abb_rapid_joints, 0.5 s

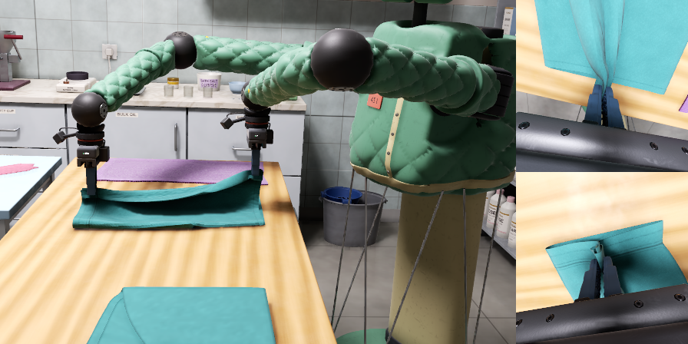R joints 97 43 -108 85 97 -74 70, 899 -293 872, 3 5 -100, -50 -86 -6, 7. L joints 102 11 -105 123 93 -76 79, 492 -144 911, 2 5 -100, -50 -87 -5, 4. Torso joints 614. Base. Camera 1383 1184 1375, -54 -79 -28, -83 55 4
T_ROB_R: MoveAbsJ [96.5,43.2,-108.1,84.9,96.8,-73.6,70.0], vmax, fine, tool0;
T_ROB_R: g_MoveTo 6.7;
T_ROB_L: MoveAbsJ [102.2,11.3,-105.0,122.5,92.6,-76.2,79.4], vmax, fine, tool0;
T_ROB_L: g_MoveTo 3.9;
Set_torso [613.6];
Set_base [0.0,0.0,0.0];

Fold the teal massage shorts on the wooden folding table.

T_ROB_R: MoveAbsJ [96.2,44.2,-110.0,85.8,95.6,-73.1,69.9], vmax, fine, tool0;
T_ROB_R: g_MoveTo 7.8;
T_ROB_L: MoveAbsJ [98.6,6.8,-106.6,120.7,88.9,-74.0,83.1], vmax, fine, tool0;
T_ROB_L: g_MoveTo 0.0;
Set_torso [615.0];
